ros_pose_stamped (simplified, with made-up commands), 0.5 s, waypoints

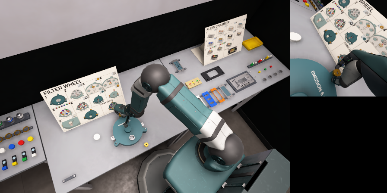R 541 106 900, 0 0 -100, 98 18 0, 12, tips 13 28 124, 19 66 125, 7 44 70. Base. Camera 178 338 1943, 31 -37 -88, -65 -75 9
pose: {position: {x: 0.5409, y: 0.1057, z: 0.8999}, orientation: {x: -0.640, y: -0.769, z: 0.001, w: 0.001}}
gripper: {position: 0.0124}
thumb: {thumb_x: 0.0127, thumb_y: 0.0275, thumb_z: 0.1239}
index: {index_x: 0.0195, index_y: 0.0658, index_z: 0.1251}
middle: {middle_x: 0.0068, middle_y: 0.0441, middle_z: 0.0702}
base: {forward: 0.0000, left: 0.0000, turn_left: 0.000}

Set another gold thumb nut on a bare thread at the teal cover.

pose: {position: {x: 0.5416, y: 0.1038, z: 0.8998}, orientation: {x: -0.642, y: -0.767, z: 0.001, w: 0.001}}
gripper: {position: 0.0158}
thumb: {thumb_x: 0.0145, thumb_y: 0.0257, thumb_z: 0.1237}
index: {index_x: 0.0172, index_y: 0.0686, index_z: 0.1253}
middle: {middle_x: 0.0068, middle_y: 0.0441, middle_z: 0.0713}
base: {forward: 0.0000, left: 0.0000, turn_left: -0.001}
